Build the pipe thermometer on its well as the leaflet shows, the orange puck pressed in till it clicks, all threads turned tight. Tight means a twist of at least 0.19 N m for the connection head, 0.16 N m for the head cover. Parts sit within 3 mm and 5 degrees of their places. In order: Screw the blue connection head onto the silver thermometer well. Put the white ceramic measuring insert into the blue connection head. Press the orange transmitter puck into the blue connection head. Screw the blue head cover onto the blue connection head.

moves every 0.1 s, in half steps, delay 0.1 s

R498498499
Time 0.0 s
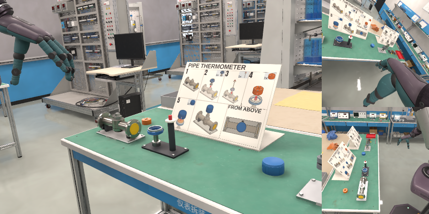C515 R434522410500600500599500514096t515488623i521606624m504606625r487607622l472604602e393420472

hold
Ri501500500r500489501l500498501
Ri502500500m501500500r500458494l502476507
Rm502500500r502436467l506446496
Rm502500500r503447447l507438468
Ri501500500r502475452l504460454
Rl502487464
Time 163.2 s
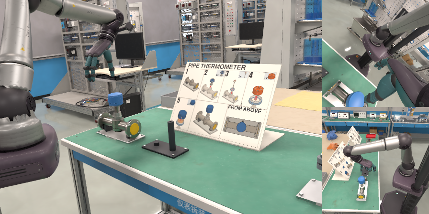C515 R442540525500600499441499419090t515494624i524599625m506599626r490540566l479540559e398470487

hold
hold
hold
hold
hold
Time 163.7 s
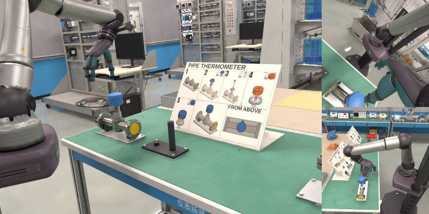C515 R442540525500600499441499419090t515494624i524599625m506599626r490540566l479540559e398470487

hold
hold
hold
hold
hold
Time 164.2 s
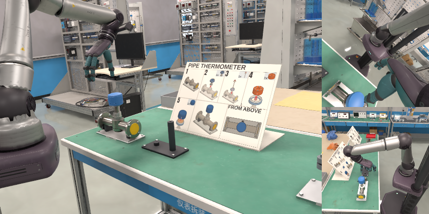C515 R442540525500600499441499419090t515494624i524599625m506599626r490540566l479540559e398470487

done
